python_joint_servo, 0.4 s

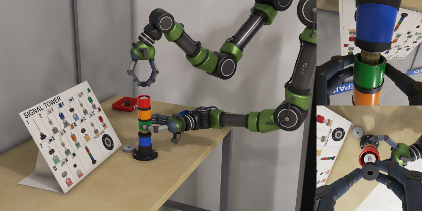R joints -27 41 91 -12 -94 -166, 644 42 300, 0 0 -100, -99 -15 1, 19, tips 0 -19 144, 12 18 146, -12 16 146. L joints -34 3 81 -92 -66 8, 639 40 133, 99 -14 0, 14 99 -1, 42, tips 0 30 145, 12 -30 146, -12 -30 146. Torso joints 599. Base. Camera 714 1618 744, -7 -94 -32, -100 8 -1
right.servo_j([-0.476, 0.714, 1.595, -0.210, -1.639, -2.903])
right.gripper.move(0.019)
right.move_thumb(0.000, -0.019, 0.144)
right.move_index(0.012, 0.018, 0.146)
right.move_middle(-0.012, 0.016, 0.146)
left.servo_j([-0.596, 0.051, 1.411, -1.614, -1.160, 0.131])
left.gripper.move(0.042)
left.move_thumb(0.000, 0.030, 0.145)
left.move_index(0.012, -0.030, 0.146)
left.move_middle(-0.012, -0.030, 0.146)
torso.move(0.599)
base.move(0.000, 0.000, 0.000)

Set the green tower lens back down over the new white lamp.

right.gripper.move(0.004)
right.move_thumb(0.000, 0.003, 0.135)
right.move_index(0.012, -0.003, 0.136)
right.move_middle(-0.012, 0.000, 0.139)
left.servo_j([-0.596, 0.048, 1.440, -1.604, -1.159, 0.104])
left.gripper.move(0.028)
left.move_thumb(0.000, 0.004, 0.136)
left.move_index(0.012, -0.009, 0.140)
left.move_middle(-0.012, -0.009, 0.141)
